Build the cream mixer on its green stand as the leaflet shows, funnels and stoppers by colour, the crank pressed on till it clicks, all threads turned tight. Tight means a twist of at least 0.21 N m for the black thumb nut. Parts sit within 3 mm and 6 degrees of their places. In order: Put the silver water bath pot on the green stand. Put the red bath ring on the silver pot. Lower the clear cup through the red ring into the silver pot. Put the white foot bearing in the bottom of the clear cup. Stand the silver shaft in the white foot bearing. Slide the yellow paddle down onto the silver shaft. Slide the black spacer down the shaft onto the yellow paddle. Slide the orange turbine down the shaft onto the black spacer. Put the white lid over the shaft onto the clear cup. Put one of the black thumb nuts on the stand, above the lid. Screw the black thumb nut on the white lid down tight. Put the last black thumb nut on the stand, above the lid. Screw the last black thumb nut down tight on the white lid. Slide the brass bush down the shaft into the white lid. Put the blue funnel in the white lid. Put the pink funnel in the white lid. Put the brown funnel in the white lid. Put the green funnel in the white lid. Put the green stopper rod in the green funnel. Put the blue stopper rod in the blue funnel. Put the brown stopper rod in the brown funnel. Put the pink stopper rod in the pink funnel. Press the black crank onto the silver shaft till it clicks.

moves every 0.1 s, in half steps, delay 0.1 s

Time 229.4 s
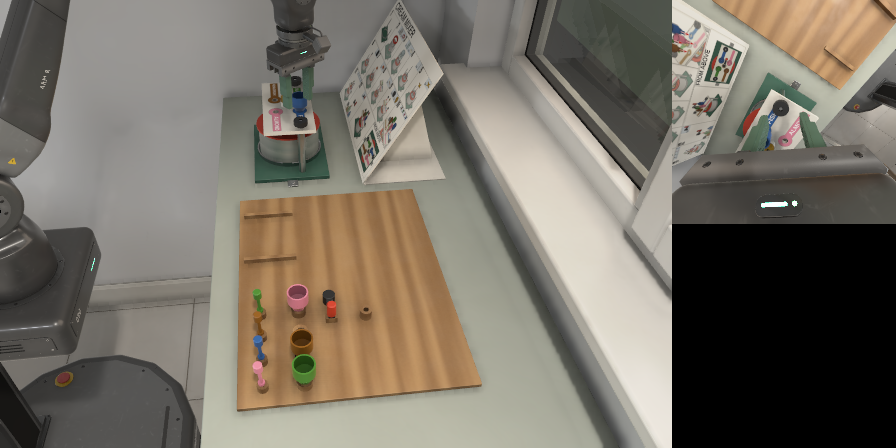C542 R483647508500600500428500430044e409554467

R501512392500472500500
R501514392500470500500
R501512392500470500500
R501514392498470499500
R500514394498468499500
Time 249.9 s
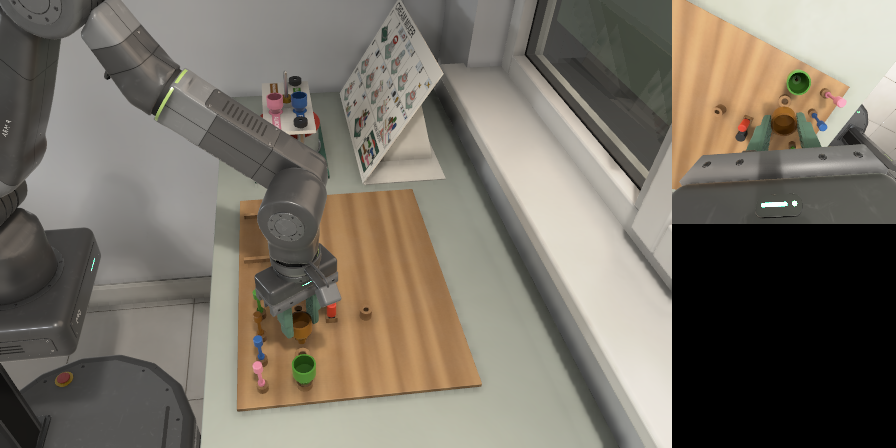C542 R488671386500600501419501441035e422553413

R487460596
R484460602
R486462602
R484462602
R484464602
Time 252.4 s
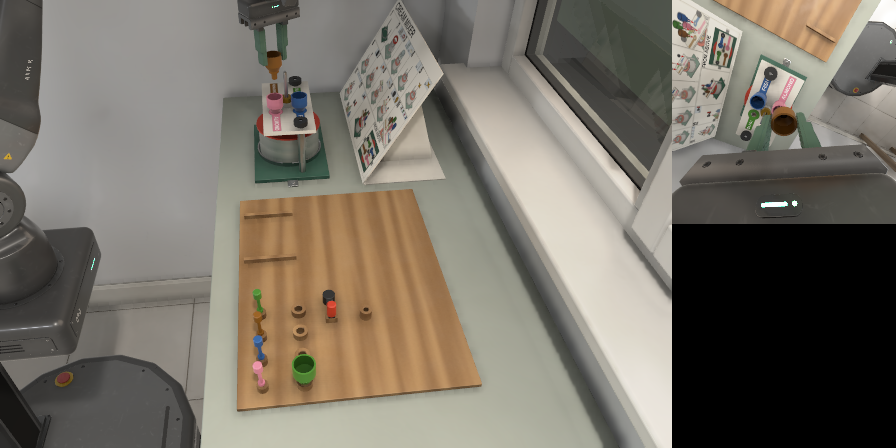C542 R471628522500600500419500441035e398549467

R487522579
R491540553
R496562526
R498574506
R499564497500500500500
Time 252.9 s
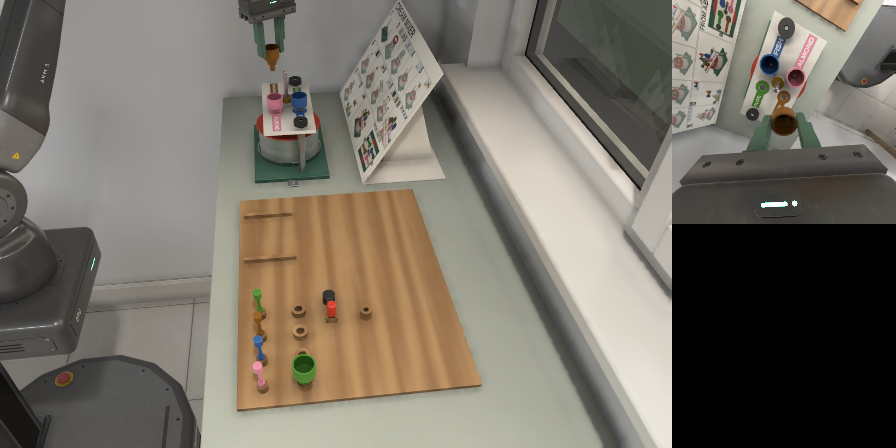C542 R468636541500600500419500441035e401557480

R499544497
R499522497
hold
hold
hold
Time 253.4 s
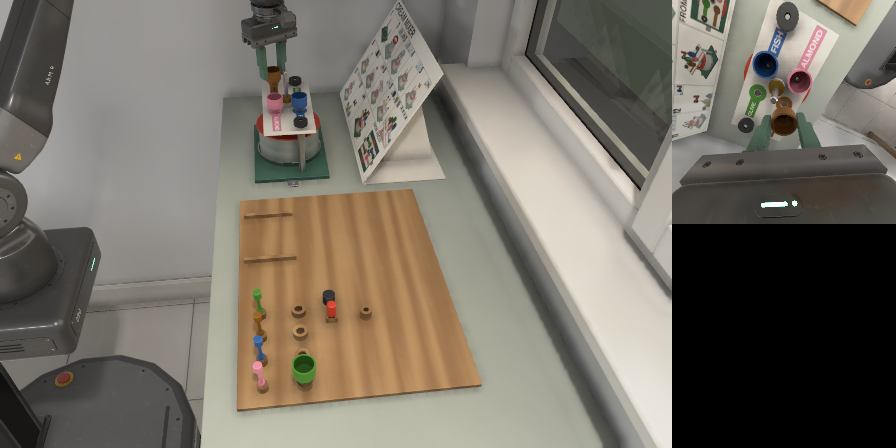C542 R468647541500600500419500441035e402559482

hold
hold
R497498497
R498496495
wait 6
R498508499
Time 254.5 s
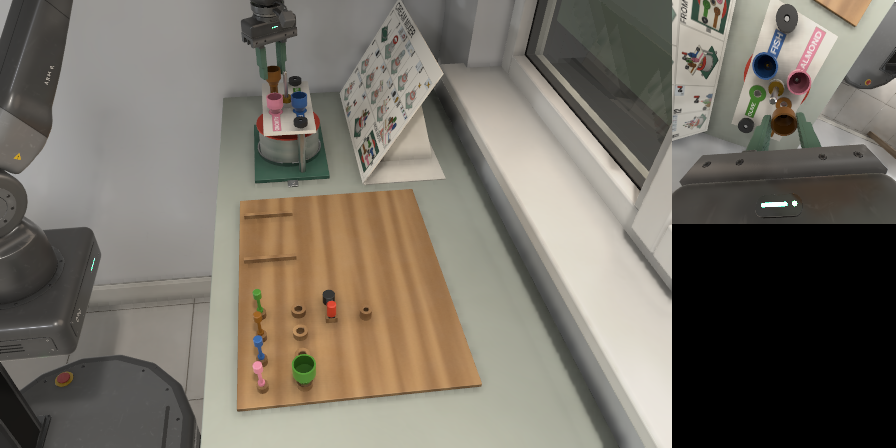C542 R468646540500600500419500441035e402559481

R498520499
R498526499
R499524497
R497522497
R497522497
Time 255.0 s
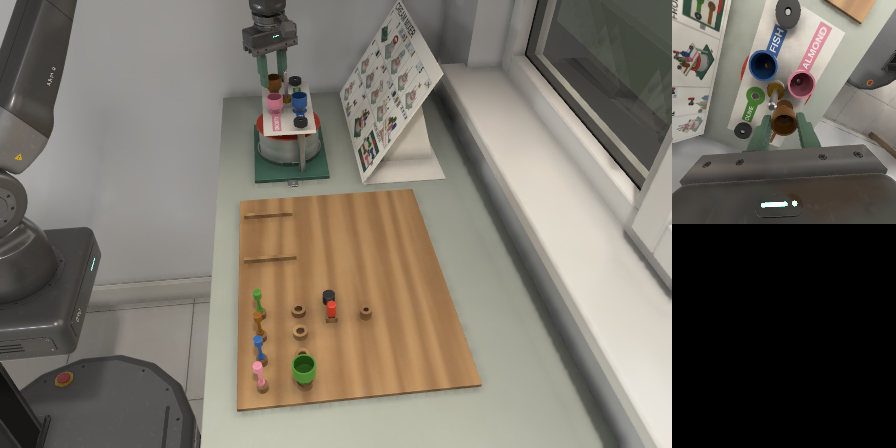C542 R468652541500600500419500441035e403560483

R498518499
R498514499
R496508498
hold
hold
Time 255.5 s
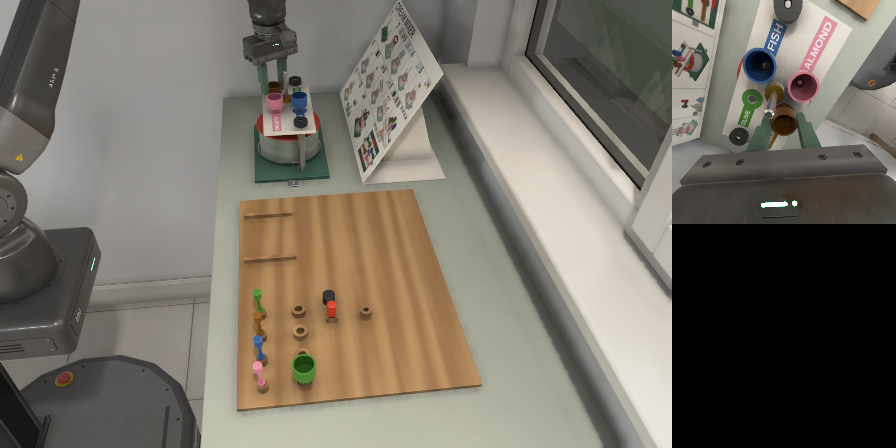C542 R468656541500600500419500441035e404562484

hold
R499498497500500500510
R499498497500500500509
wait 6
R499482497
R499460497
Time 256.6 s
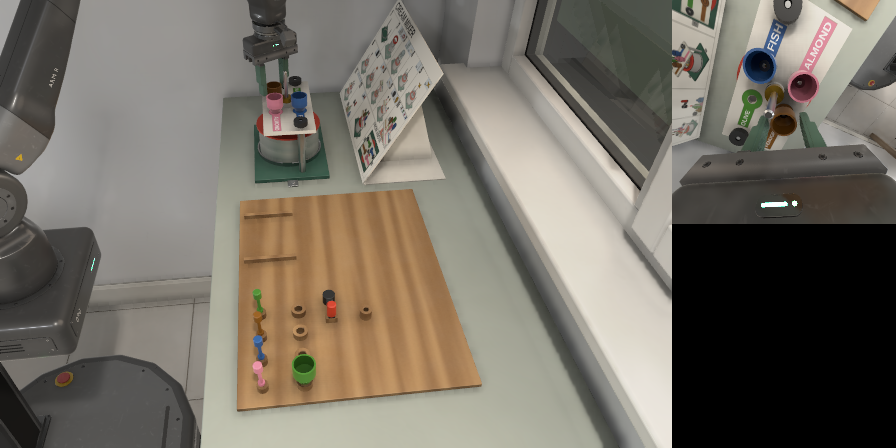C542 R468656541500600500419500441044e404562484

R498430495
R498412488
R502416468500498500500
R505434446500494500500
R509462419500490500500
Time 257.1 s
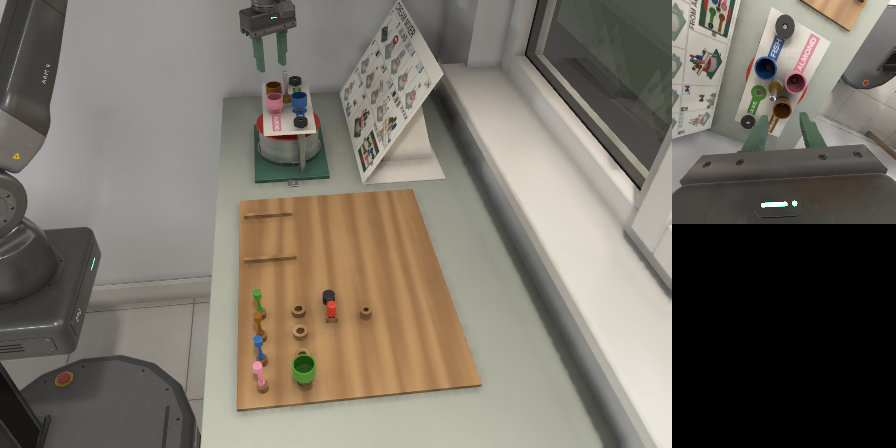C542 R468639538500600500420500440044e401556478

R510486401500488500506
R513504389500484500500
R513510389500482500500
R510514390500482500500
R510516390500482500500
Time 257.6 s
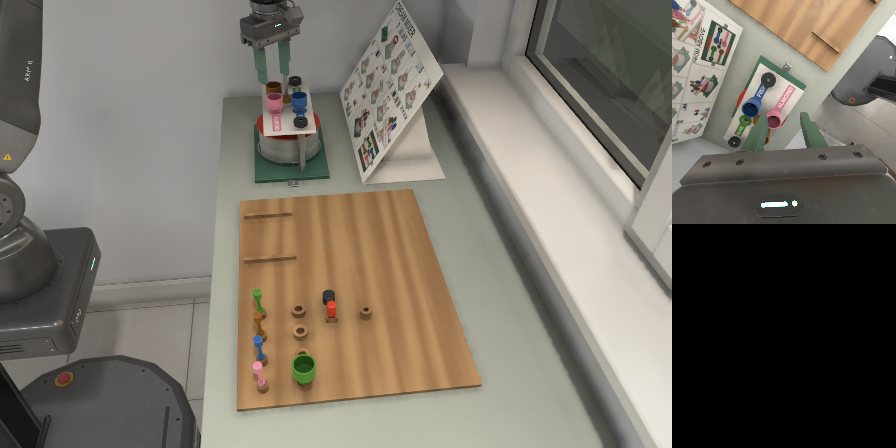C542 R472636512500600500428500430050e399547463

R511516388498480499500
R513516389498478499500
R512516391500478500500
R512516391500478500500
R512516391498478499500
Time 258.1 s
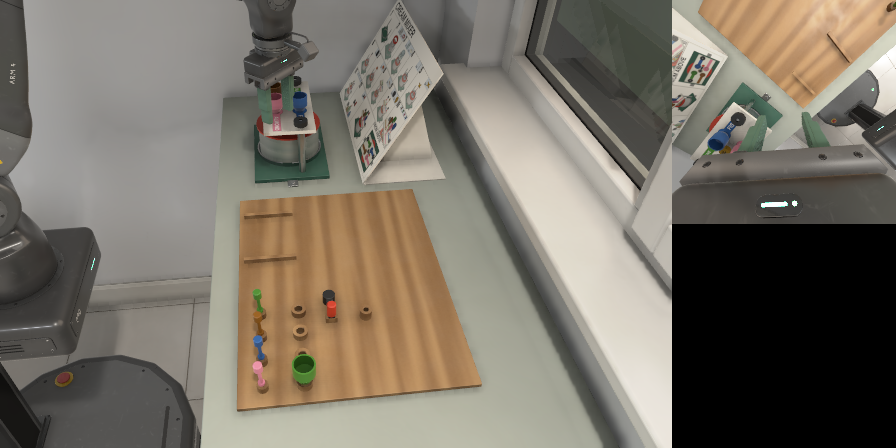C542 R475641483500600501443501418050e398542450

R512516391498476499500
R510518390500476500500
R510518390500476500500
R512516391498476499500
R512516392498478499500
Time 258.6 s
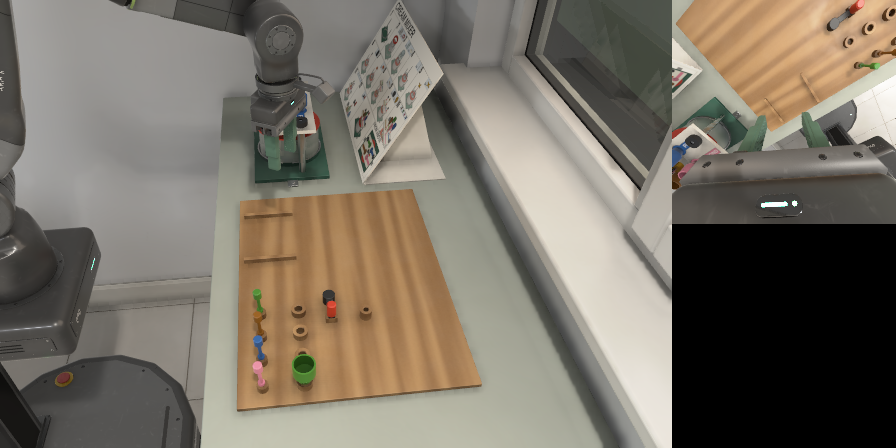C542 R479646454500600501462501408050e400541440

R512518392498478499500
R512518392498476499500
R512520391498478499500
R512520392500478500500
R512520392500478500500
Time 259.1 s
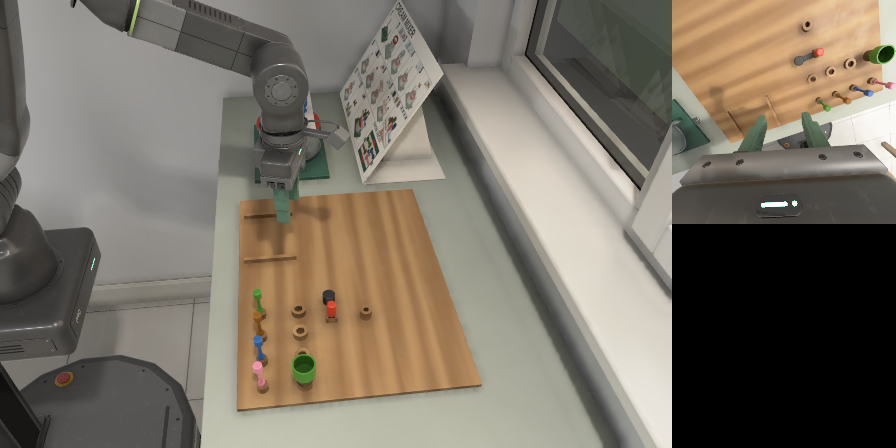C542 R483651425500600500482500402050e405542430

R512522392498480499500
R512524392498482499500
R511526394498482499500
R512530397498484499500
R511534399498486499500
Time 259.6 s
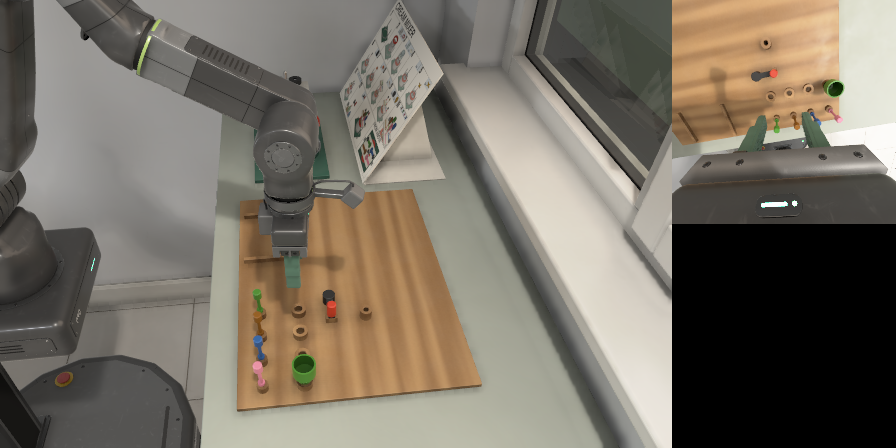C542 R487657396500600501501501400050e414546419

R509538404500488500500
R506540416500490500500
R506536444
R503526471
R500512489
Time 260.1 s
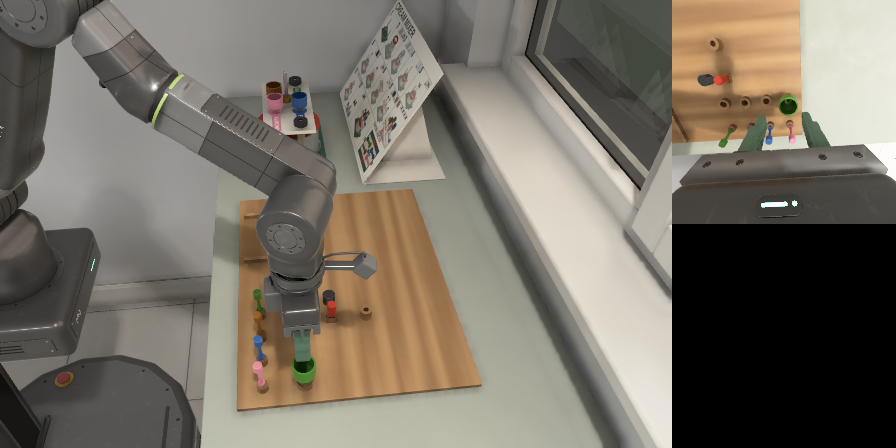C542 R490668373500600501511501401050e423554407

R498502499498500499500
hold
hold
hold
hold
hold
